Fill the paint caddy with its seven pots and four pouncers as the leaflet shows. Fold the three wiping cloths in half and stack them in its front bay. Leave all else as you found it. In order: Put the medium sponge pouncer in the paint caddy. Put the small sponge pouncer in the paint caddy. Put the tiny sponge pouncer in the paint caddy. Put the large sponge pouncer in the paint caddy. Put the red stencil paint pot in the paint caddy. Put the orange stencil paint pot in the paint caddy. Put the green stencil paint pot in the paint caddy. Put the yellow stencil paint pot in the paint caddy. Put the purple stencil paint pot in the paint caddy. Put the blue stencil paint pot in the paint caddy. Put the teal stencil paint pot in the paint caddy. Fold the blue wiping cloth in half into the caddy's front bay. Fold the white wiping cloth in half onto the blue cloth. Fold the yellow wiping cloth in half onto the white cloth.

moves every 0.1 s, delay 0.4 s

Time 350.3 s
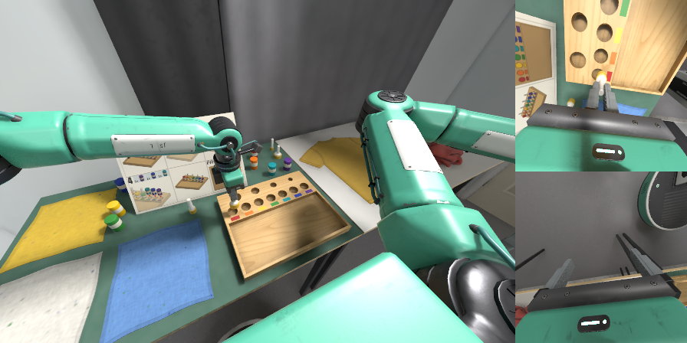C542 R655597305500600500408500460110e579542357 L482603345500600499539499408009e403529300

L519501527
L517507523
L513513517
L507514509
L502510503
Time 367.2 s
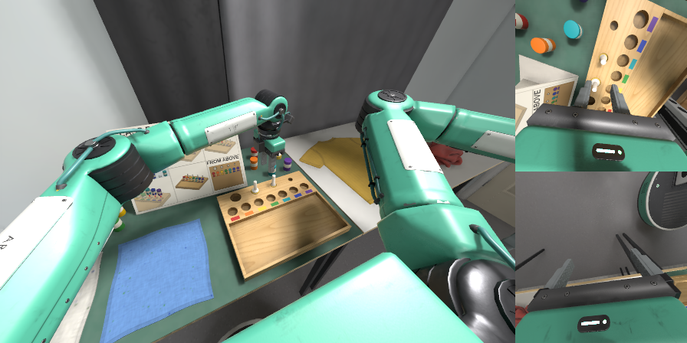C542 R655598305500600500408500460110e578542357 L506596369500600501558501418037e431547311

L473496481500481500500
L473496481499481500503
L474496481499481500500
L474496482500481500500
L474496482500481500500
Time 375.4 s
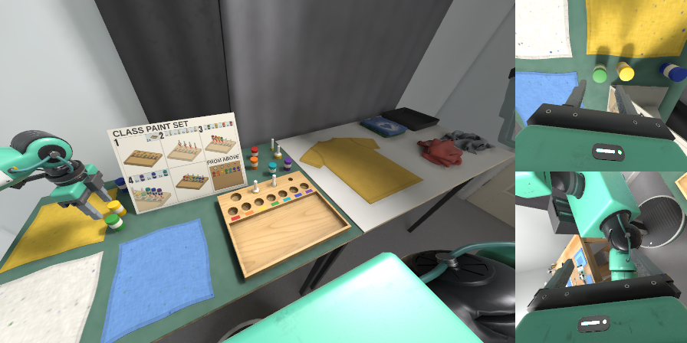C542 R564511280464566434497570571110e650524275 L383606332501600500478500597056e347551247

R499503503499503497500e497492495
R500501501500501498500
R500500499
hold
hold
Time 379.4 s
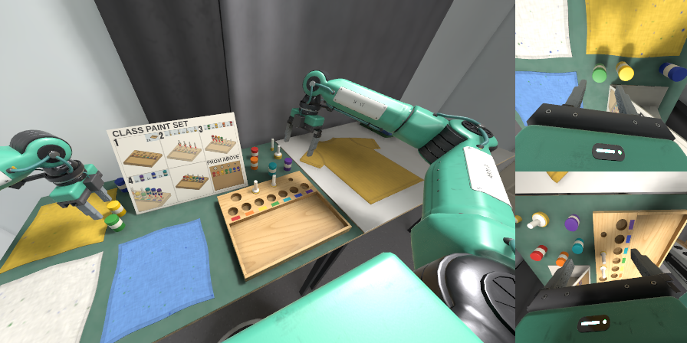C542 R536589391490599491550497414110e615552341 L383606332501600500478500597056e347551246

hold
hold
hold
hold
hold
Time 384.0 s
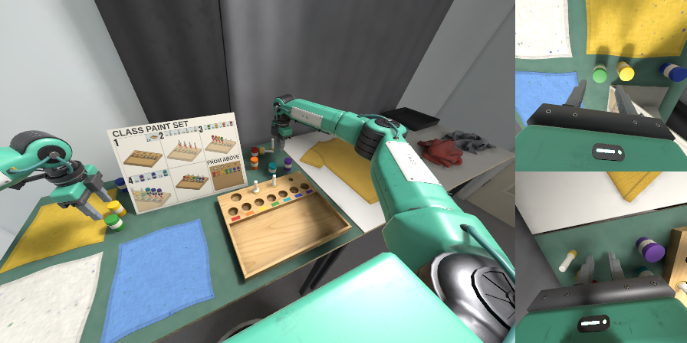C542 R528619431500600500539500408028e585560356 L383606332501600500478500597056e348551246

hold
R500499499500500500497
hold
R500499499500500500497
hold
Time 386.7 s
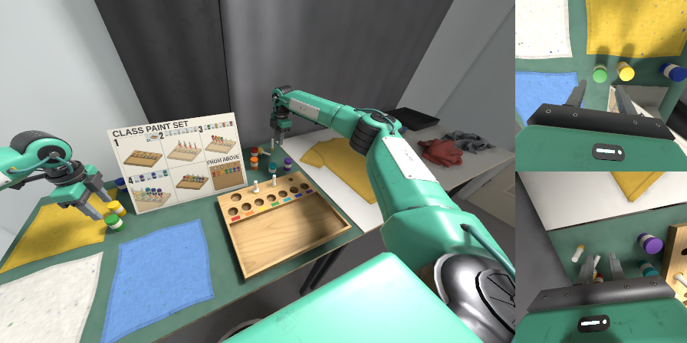C542 R525609436500600500539500408028e575555359 L383606332501600500478500597056e347551246

R497499507
R499499502
hold
hold
hold
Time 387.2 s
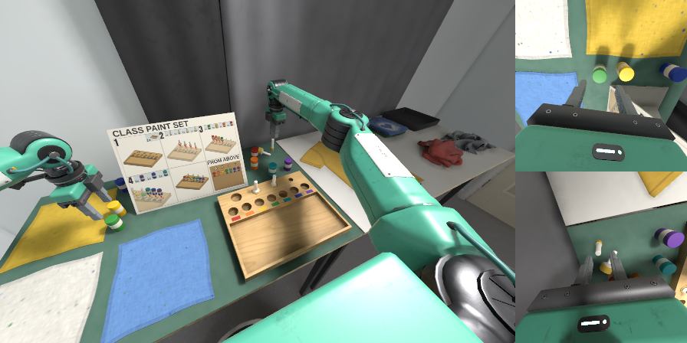C542 R521608446500600500539500408032e558554360 L384606331501600500478500597056e348551246

hold
hold
hold
R501500497
hold
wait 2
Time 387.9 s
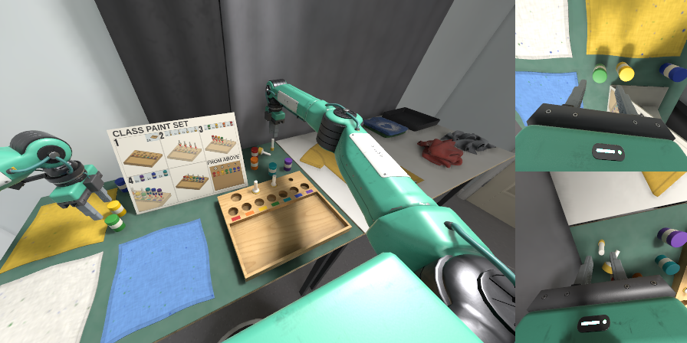C542 R521608447500600500539500408032e557554360 L384606332501600500478500597056e348551246

R501501498
R501503498500500500497
R501508497
R501513497
R501518498500500500497
R501520498
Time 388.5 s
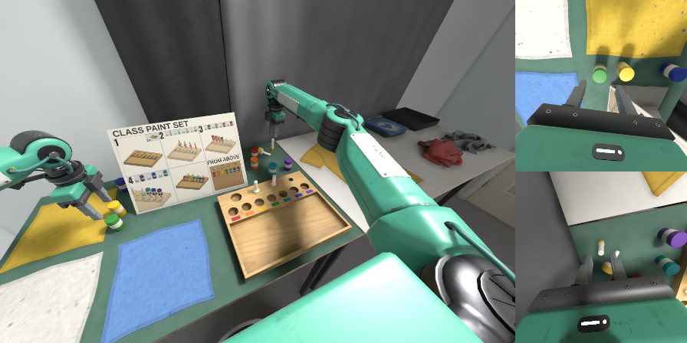C542 R521608447500600500539500408032e558555360 L384606332501600500478500597056e348551246

R501518498500500500497
R501515498
R501510497500500500497
R500506497
hold
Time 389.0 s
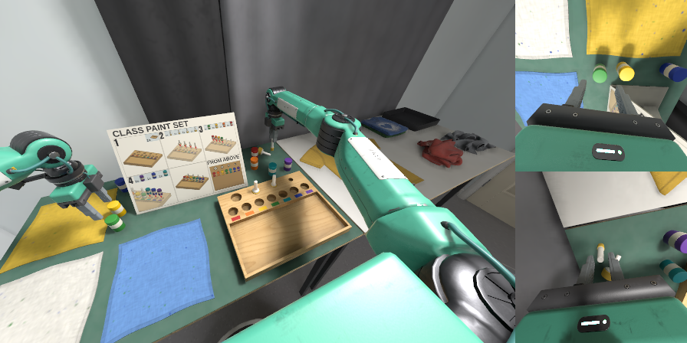C542 R521617447500600500539500408023e558559360 L384606332501600500478500597056e348551246

R500500498
hold
R501499498
hold
hold
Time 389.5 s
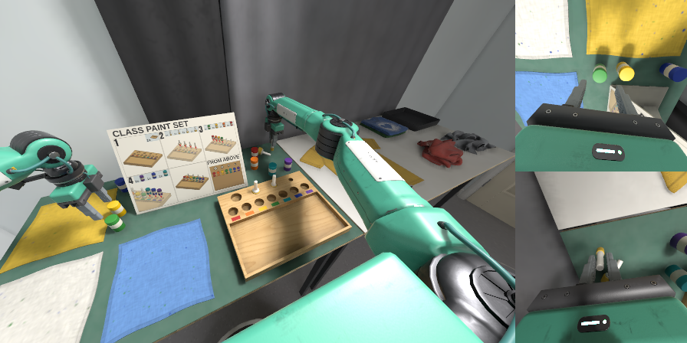C542 R521621447500600500539500408020e557561360 L384606332501600500478500597056e348551246

R500499498500500500497
R499499499500500500496
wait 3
R501498498501500500497
R501498498501500500496
hold
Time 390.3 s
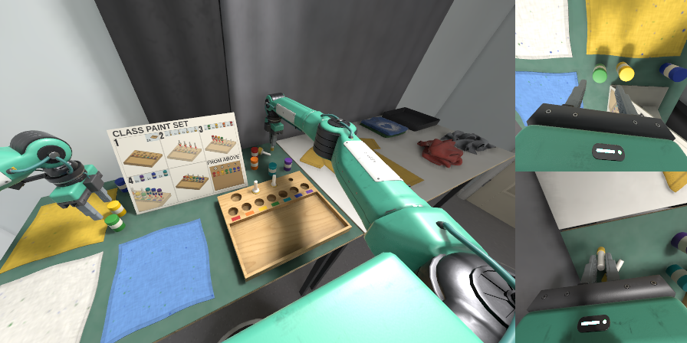C542 R521621447500600500539499408016e556561360 L384606332501600500478500597056e348551246

R501499498500500500497
hold
R500499497500500500496
R500499497500500501509
R501499498
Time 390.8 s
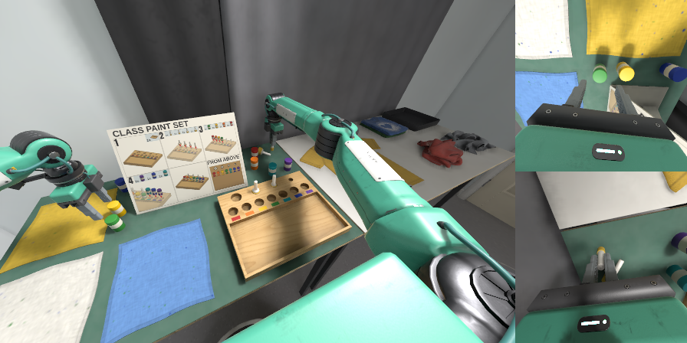C542 R521621447500600500539500408012e557561360 L384606332501600500478500597056e348551246

R501499498500500500500
hold
hold
hold
hold
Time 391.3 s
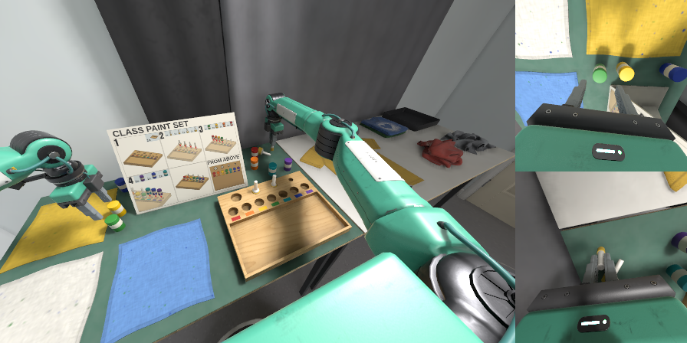C542 R520621447500600500539500408012e557561360 L384606332501600500478500597056e348551246

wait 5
R501493497
R501486497
R502475497
R502466495
R503462490
R504463484
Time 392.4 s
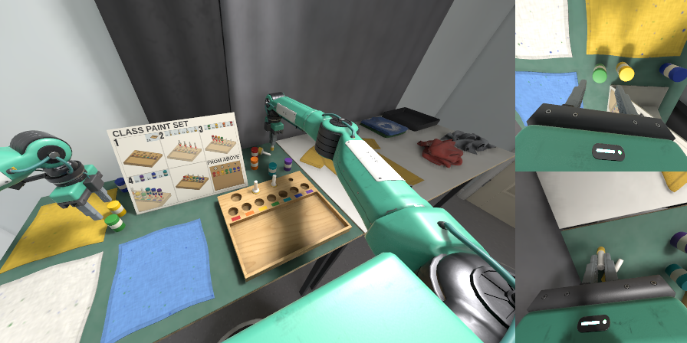C542 R521619447500600500539500408012e558560360 L384606331501600500478500597056e348551245

R507471474
R509481465e545491493
R511490460 Le501504503
R510495458
R509498457e539501488
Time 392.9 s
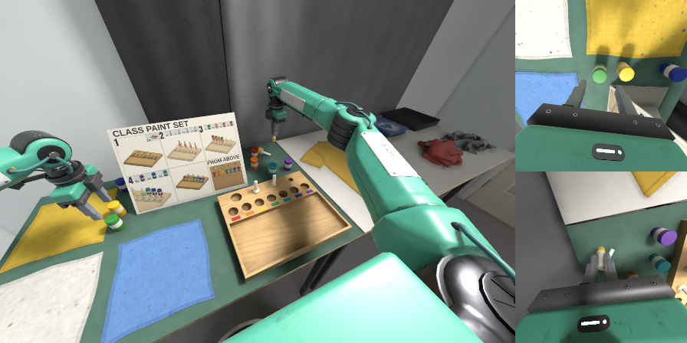C542 R522602441500600501539500408012e570552359 L384606332501600500478500597056e348551246

R509497458499500501500e535498488
R510498457
R510499458
R509498459
R510499458
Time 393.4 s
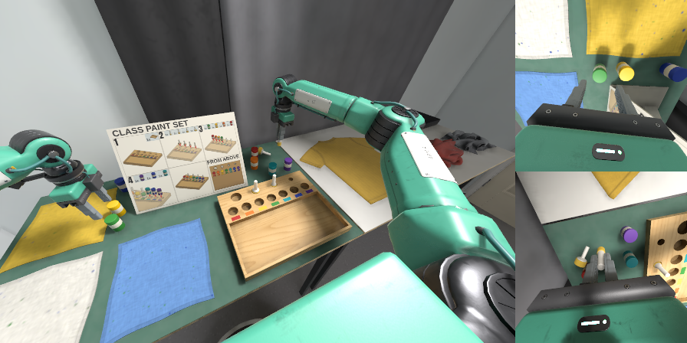C542 R527599420500600501539501408012e593551353 L383606332501600500478500597056e348551246

R510499458
R510499458
R509504459
R508512463
R506522473
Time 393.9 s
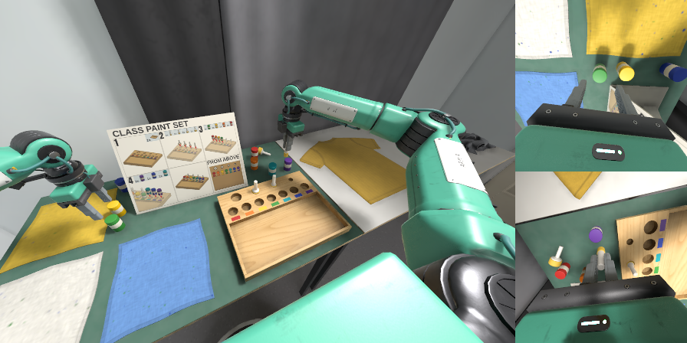C542 R532598399500600501539501408012e609552345 L383606332501600500478500597056e347551246

R504529484e508507494
R502526492
R500516497
R500507499
R500502499
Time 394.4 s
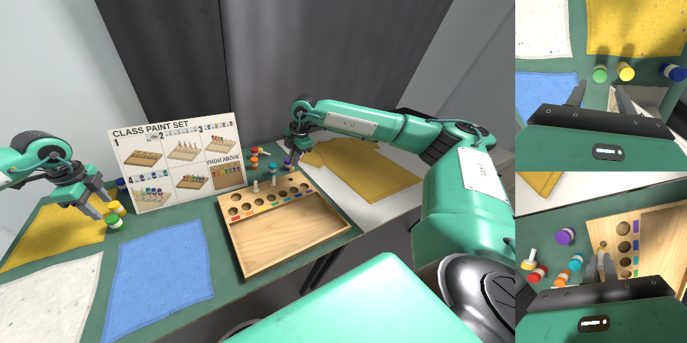C542 R536606383500600500539500408012e618554339 L383605332501600500478500597056e347551246

hold
hold
hold
hold
hold
R500498500
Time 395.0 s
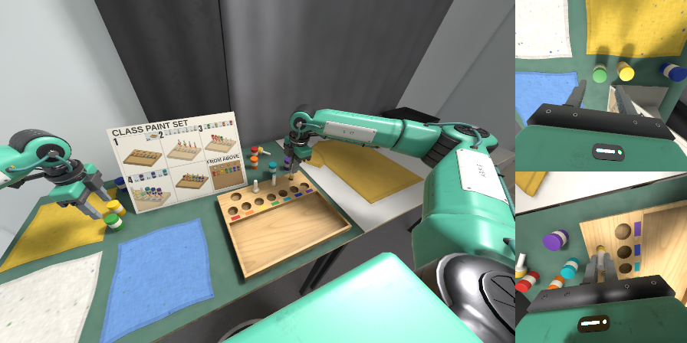C542 R536611383500600500539500408012e619555339 L383605332501600500478500597056e347551246

hold
R499499500
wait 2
R500501499
R500503499
R500504499
R500503499
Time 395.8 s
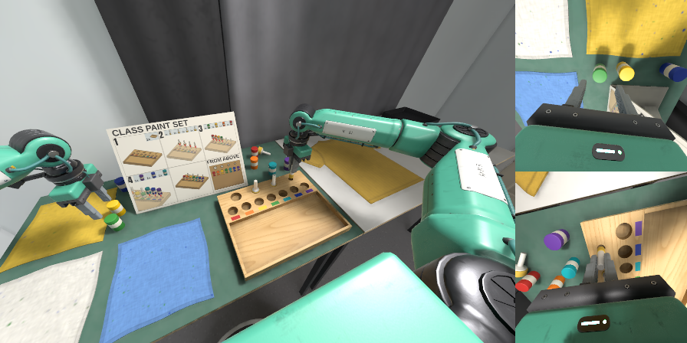C542 R536611383500600500539500408012e619555339 L383605332501600500478500597056e347551246

hold
hold
R500499499
hold
hold
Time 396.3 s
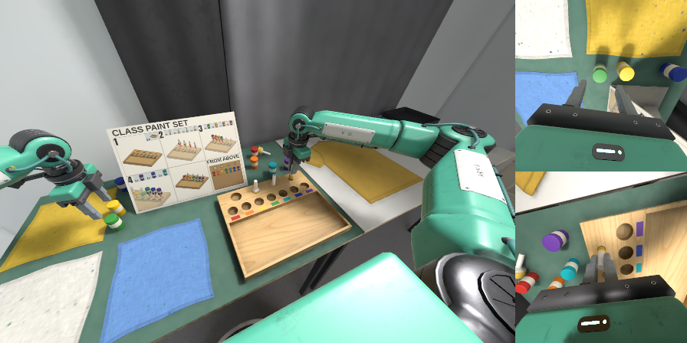C542 R536612383500600500539500408012e618556339 L383605332501600500478500597056e347551246

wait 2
R500500499
R500501499
R500502499
R500503499
R500505499
R500506499
R500506499
R500506499
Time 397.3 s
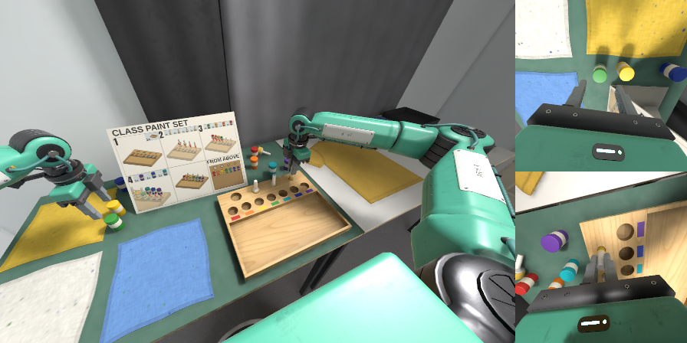C542 R536614383500600500539500408012e618556339 L383605332501600500478500597056e347551246

R500504499
R500503499
hold
hold
hold
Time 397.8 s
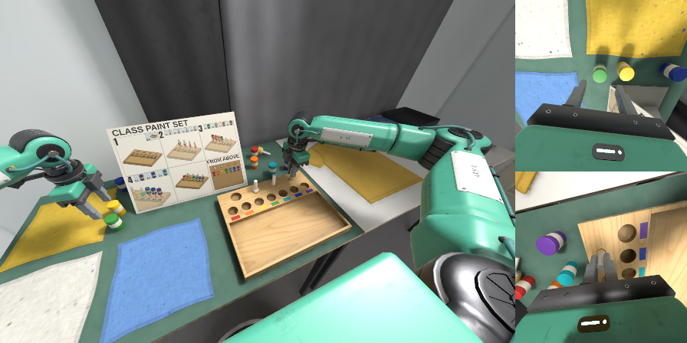C542 R535617383500600500539500408012e618557339 L383605332501600500478500597056e347551246

R500500499500500500519
hold
hold
hold
hold
hold
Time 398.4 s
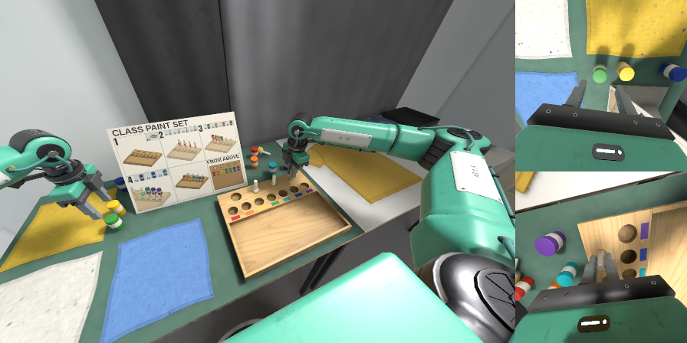C542 R535618383500600500539500408031e618557339 L383605332501600500478500597056e347551246

hold
R501494499
R501487499
R500477499
R500469500
R499464505500501501500
R498465512500502502500
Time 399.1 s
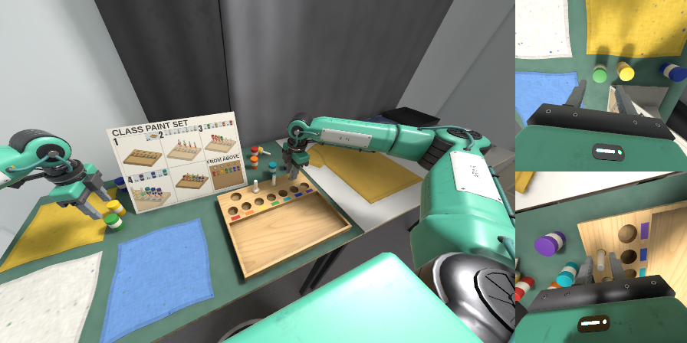C542 R536616383500600500539500408031e618557339 L383605332501600500478500597056e347551246

R497474520498506506500e493491505
R495484525497510510500
R494491532497513513500
R493495536497514513503
R493497539497514514500
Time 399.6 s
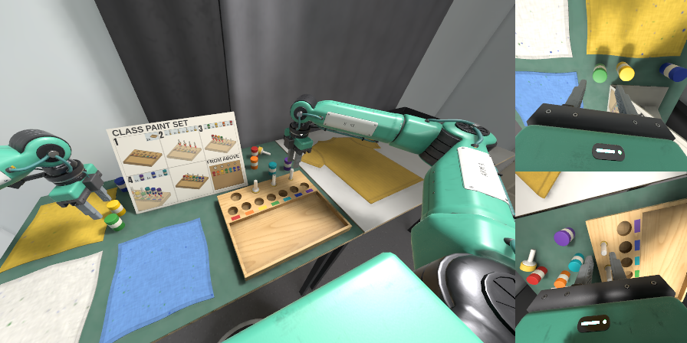C542 R535601387497600500537501407031e617552340 L383605332501600500478500597056e347551246

R492499538498513514500
R491503536499513514500
R490509533500512514500
R489515530501511515500
R489519527502511516500
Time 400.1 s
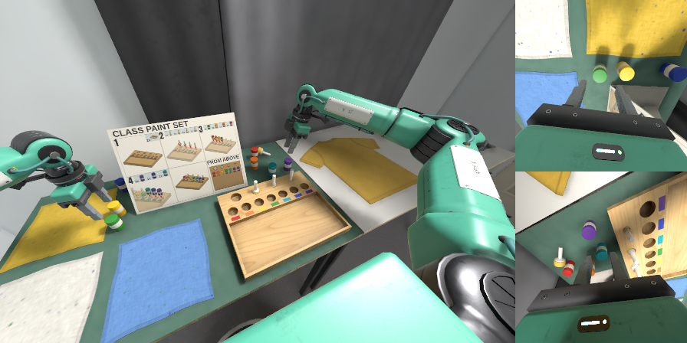C542 R532598405474597497514501401034e613555343 L383606332501600500478500597056e347551246

R489522525502510517500
R488523525502510517500
R489522524502510515500
R490519521502509513500
R492514514501506510500
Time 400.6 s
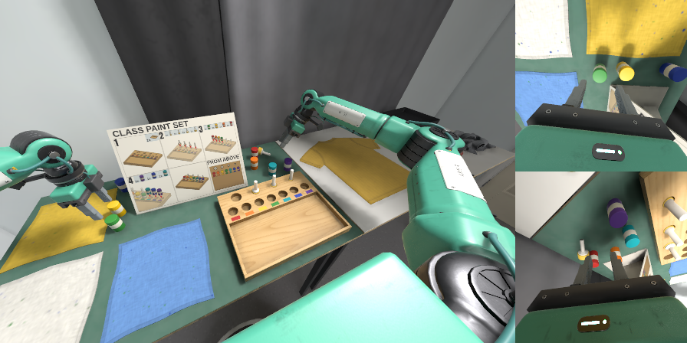C542 R526605422449586505493501400034e611563344 L383606332501600500478500597056e347551246

R495509509501504507500
hold
hold
hold
R500499499
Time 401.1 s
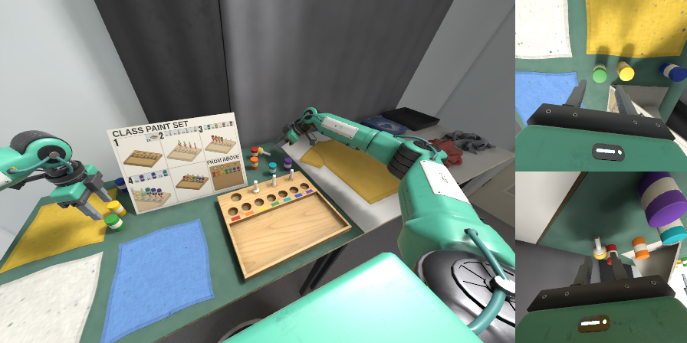C542 R521616433432572515479500402034e608571345 L383606332501600500478500597056e347551246

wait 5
R499499498
hold
hold
hold
R499500499
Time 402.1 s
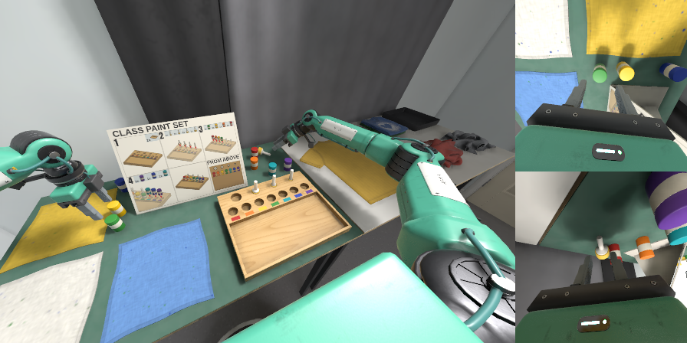C542 R521616433431571516477500403034e608572345 L383606332501600500478500597056e347551246

R498501499500500500497
R495504500500501500500
R492507501
R489511501500501501500
R487513502500501501497
R488514502
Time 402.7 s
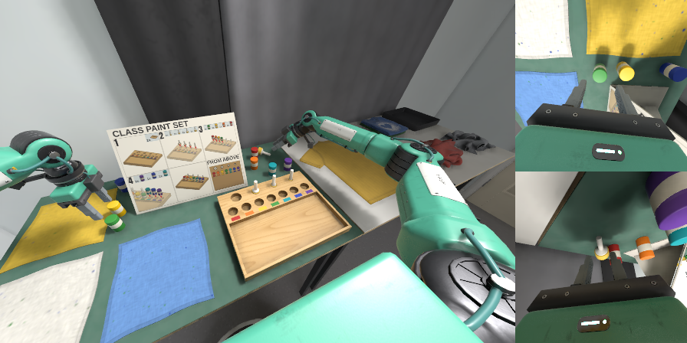C542 R520617434431571516477500403031e607572345 L383606332501600500478500597056e347551246

R488513502501501500497
R490512501
R492510500500501500497
R496507500
R498504500
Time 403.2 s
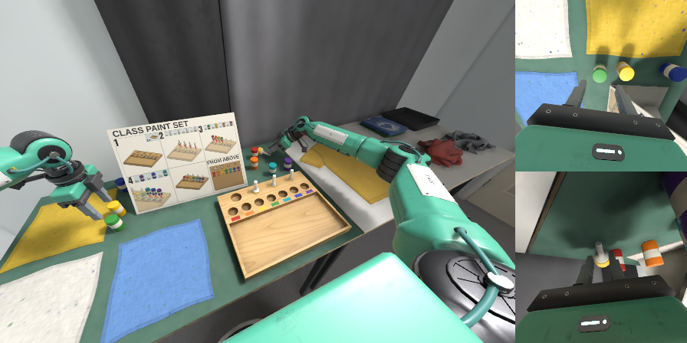C542 R514624435431570517475500403025e603576347 L383606332501600500478500597056e347551246

hold
hold
hold
hold
hold
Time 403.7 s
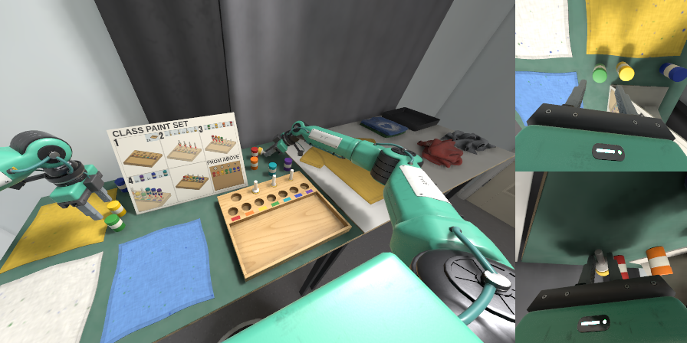C542 R511628435431570518475500403022e601577348 L383606332501600500478500597056e347551246

R500499499500500500497
hold
R500499499500500500497
hold
hold
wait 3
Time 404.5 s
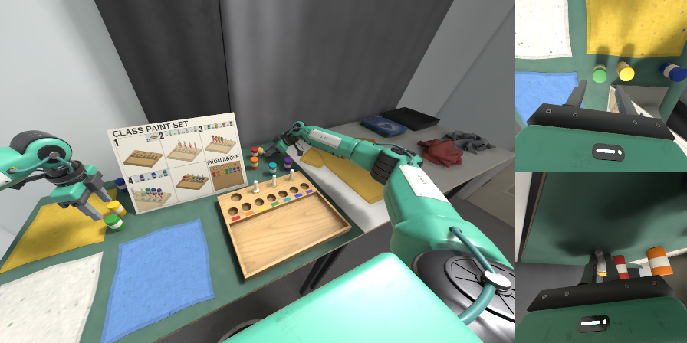C542 R511628436431570518475500403017e600577348 L383606332501600500478500597056e347551246

R500498498500500500497
R500498498500500500496
R500499499
R500499499500500500497
R500499499
hold
R500499499501500500496
R500499499501500500509
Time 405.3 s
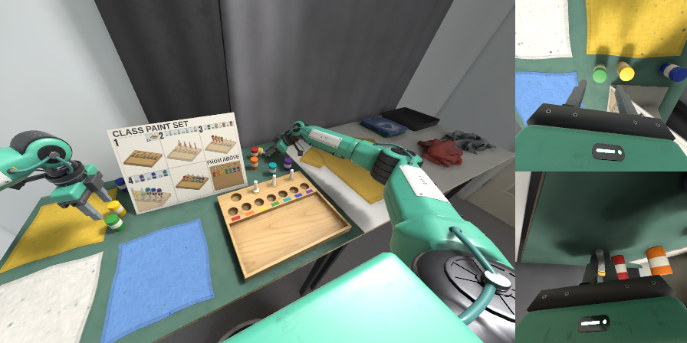C542 R511628435431570518475500403011e600577348 L383606332501600500478500597056e347551246

R500499499500500500497
hold
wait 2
R500499499500500500495
hold
hold
